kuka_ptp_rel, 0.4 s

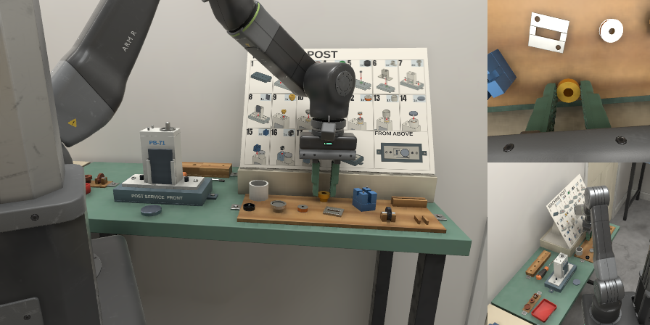R joints 81 44 81 0 54 -49, 81 -534 34, 0 0 -100, 52 85 0, 25. Torso joints 384. Camera -490 -96 303, 88 -39 -28, -40 -91 -1

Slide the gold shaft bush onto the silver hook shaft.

PTP_REL {A1 -0.24, A2 -0.83, A3 0.21, A4 0.05, A5 0.71, A6 0.21}
GRIP(12.3)
